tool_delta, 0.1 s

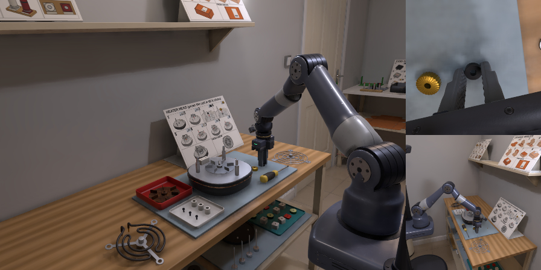R 245 546 1211, 0 100 1, 71 -1 70, 23. Base. Camera 571, -2 31 95, 100 5 0

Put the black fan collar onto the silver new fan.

R500500500500500500478 B500500500
